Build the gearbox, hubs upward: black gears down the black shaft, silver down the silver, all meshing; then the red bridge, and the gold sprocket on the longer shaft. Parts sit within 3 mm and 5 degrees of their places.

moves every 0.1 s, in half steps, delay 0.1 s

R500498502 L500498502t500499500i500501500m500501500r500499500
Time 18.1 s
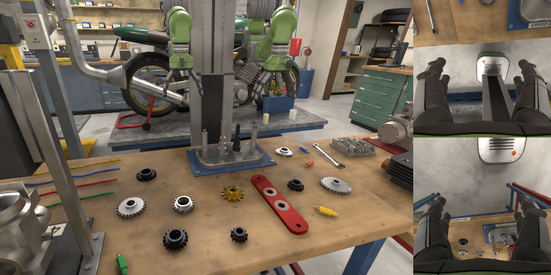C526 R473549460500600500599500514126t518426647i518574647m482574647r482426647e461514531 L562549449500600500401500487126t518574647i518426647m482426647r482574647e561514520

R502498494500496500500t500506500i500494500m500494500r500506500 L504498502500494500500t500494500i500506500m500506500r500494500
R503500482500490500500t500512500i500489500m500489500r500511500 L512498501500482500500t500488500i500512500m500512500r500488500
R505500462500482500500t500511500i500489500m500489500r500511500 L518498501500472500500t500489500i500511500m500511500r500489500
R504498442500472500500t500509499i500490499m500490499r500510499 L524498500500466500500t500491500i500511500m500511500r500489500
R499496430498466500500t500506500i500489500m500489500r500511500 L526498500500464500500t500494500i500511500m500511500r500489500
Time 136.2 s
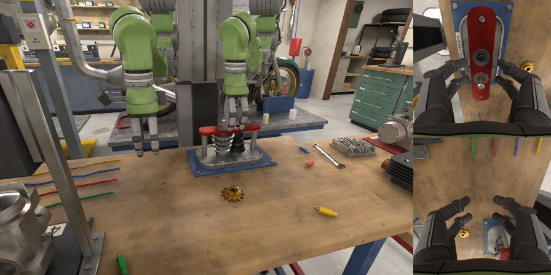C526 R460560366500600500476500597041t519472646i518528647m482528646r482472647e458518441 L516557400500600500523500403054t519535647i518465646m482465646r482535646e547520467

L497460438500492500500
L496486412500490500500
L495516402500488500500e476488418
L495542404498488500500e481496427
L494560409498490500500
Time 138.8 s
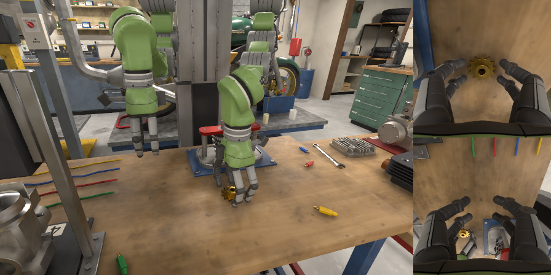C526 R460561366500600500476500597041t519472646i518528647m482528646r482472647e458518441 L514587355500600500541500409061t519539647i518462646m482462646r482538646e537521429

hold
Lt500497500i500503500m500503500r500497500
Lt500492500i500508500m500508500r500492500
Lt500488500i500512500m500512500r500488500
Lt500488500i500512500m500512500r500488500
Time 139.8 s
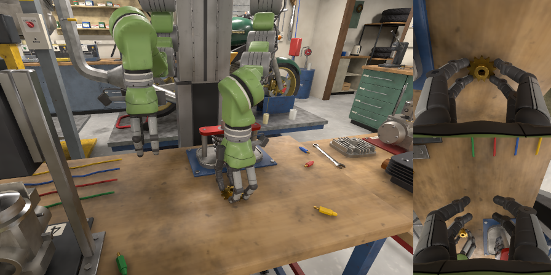C526 R460560366500600500476500597041t519472646i518528647m482528646r482472647e458518441 L514587355500600500541500409042t519528647i518469647m482475647r482523647e537521429

Li500509498
Lt500496500i500508499m500506499r500494499
Lt500495499i500509498m500508498r500492498
Lt500494499i500510498m500509498r500491498
L499504504t500493498i500512497m500511497r500490497
L501492504t500492498i500513497m500512497r500488497
L501476508t500491497i500514496m500513496r500487496
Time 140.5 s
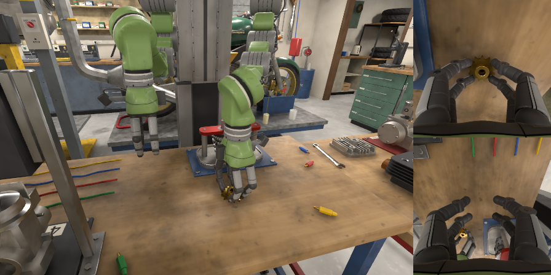C526 R460561366500600500476500597041t519472646i518528647m482528646r482472647e458518441 L514586355500600500541500409033t519523646i518474646m482478646r482521646e537521429

L498446522500506500500t499490497i500516496m500514495r500485495
L497424540500510500500t499489496i500517495m500516494r500484494
L495416560500516500500t500488496i500518494m500517494r500483493
L495416574500520500500t500487496i500519494m500518493r500482493
L493420582502522500500t500486495i500521493m500520492r500480492
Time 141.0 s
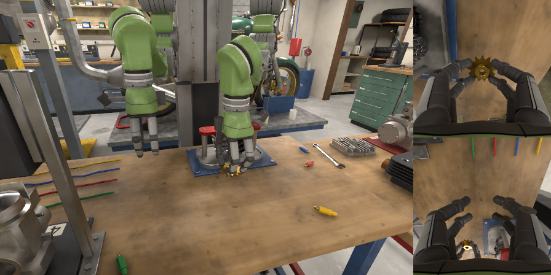C526 R460560366500600500476500597041t519472646i518528647m482528646r482472647e458518441 L513570365500600499533499405032t518523646i518474646m482478646r482521646e538519436

L493422582502522500500t500485494i500522492m500521491r500479491
L495426582502522500500t500484494i500523491m500522491r500478491
L495430586502524498500t500483494i500525491m500523490r500477490
L494446588502524498500t500482493i500526490m500525489r500475489
L492466588502524498500e516486558
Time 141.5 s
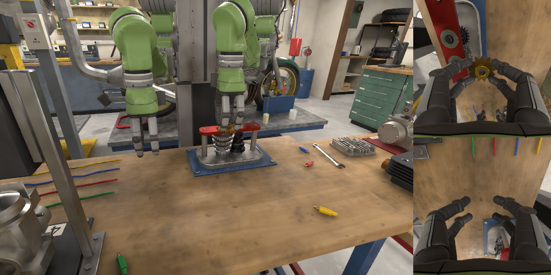C526 R460561366500600500476500597041t519472646i518528647m482528646r482472647e458518441 L511551386500600498513498401032t518523646i518475646m482478646r482521646e541513453

L495484570502518500500t500480492i500528489m500527488r500473488
L496496546502512500500i500529488m500528487r500472487
L498504522t500479491i500531487m500529486r500471486
L501506508
L500506502
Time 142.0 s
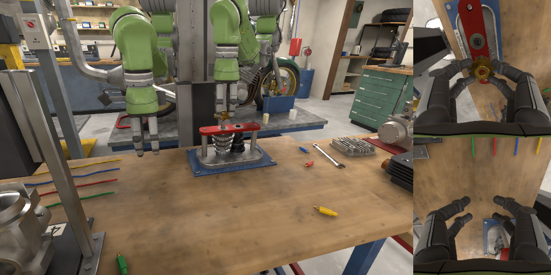C526 R460560366500600500476500597041t519472646i518528647m482528646r482472647e458518441 L510549399500600499501499400032t518523646i518475646m482478646r482521646e545512464

L500504502502502500500
hold
L502498502500500500500
hold
L502498502
hold
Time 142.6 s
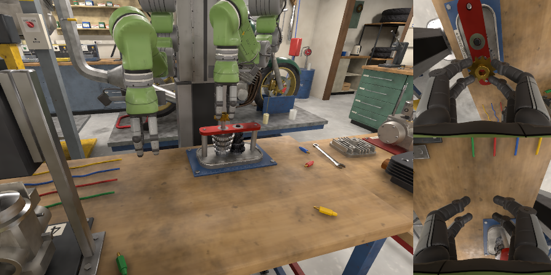C526 R460560366500600500476500597041t519472646i518528647m482528646r482472647e458518441 L510550399500600500500500400032t518523646i518475646m482478646r482521646e545513463

L500504502
L500510502
L501518504
L501524504
L502524502
L502520502
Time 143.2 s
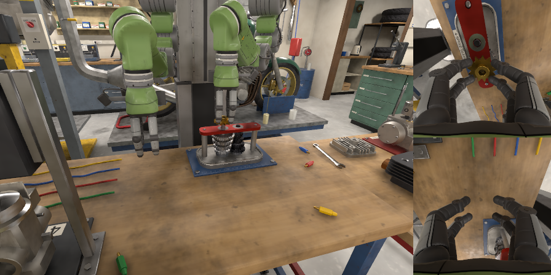C526 R460560366500600500476500597041t519472646i518528647m482528646r482472647e458518441 L510554399500600500501500400032t518523646i518475646m482478646r482521646e545515464

L502514502
L500510502
L500506502
hold
hold
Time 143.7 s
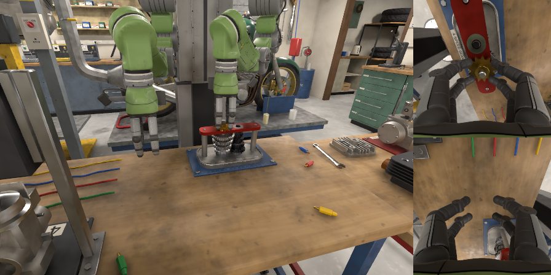C526 R460560366500600500476500597041t519472646i518528647m482528646r482472647e458518441 L510558399500600500501500400032t518523646i518475646m482478646r482521646e545518464

hold
Lt500486495i500522492m500520492r500480492
Lt500500499i500505498m500502498r500498498
Lt500510500i500493500m500489500r500511500
Lt500512501i500491501m500487501r500514501
Lt500510501i500490501m500487501
Lt500503500i500495500m500495500r500506500
Lm500499500r500501500
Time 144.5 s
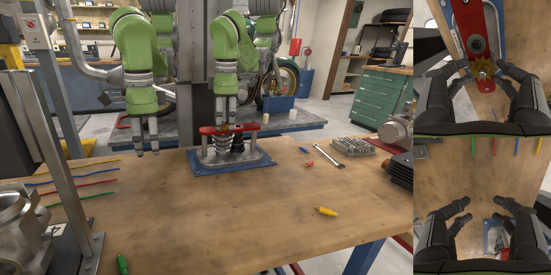C526 R460560366500600500476500597041t519472646i518528647m482528646r482472647e458518441 L510558399500600500500500400051t518534647i518467647m482467647r482533647e545518464

hold
hold
L504488503
L508476499t500503500i500497500m500497500r500503500
L523464494t500509500i500492500m500491500r500509500
L543460485t500511500i500490500m500489500r500511500
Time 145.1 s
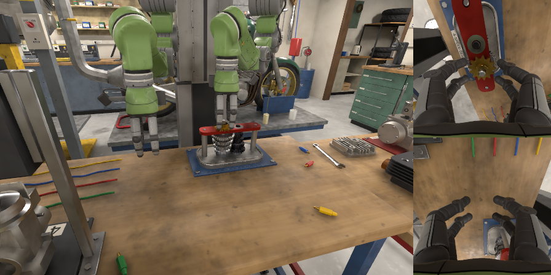C526 R460560366500600500476500597041t519472646i518528647m482528646r482472647e458518441 L511555399500600500500500400054t518535646i518465646m482466646r482534647e545517464

Re500498500 L565470475i500492500e512484492
Re500496500 L585482469e515498486
L594490464e515498486
L594490464e515490482
L594492464
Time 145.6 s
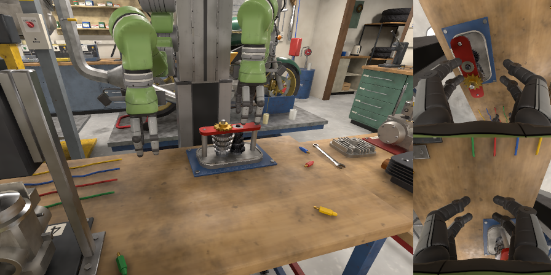C526 R460560366500600500476500597041t519472646i518528647m482528646r482472647e458518441 L529549392499600500501500400074t518545646i518455646m482455646r482545647e548513461

L592492466
L585492467
L576492471
L555494479
L535496488
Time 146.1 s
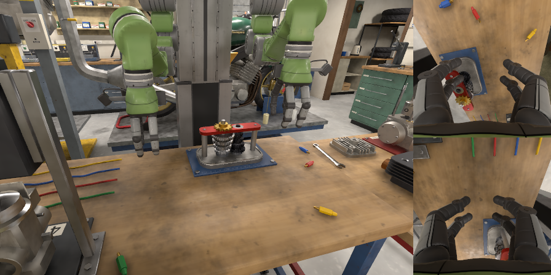C526 R460560366500600500476500597041t519472646i518528647m482528646r482472647e458517441 L552547382499600500500500400074t518545646i518455646m482455646r482545647e553509455

L517498497
hold
hold
hold
hold
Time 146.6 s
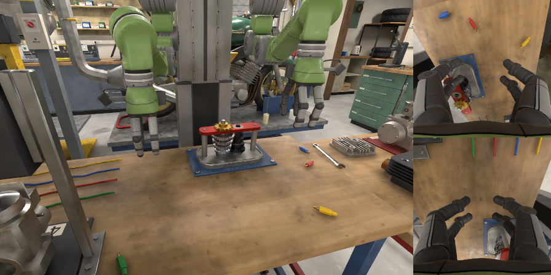C526 R460560366500600500476500597041t519472646i518528647m482528646r482472647e458517441 L557546380500600500500500400074t518545646i518455646m482455646r482545647e554509453

hold
L500498500
hold
hold
hold
hold
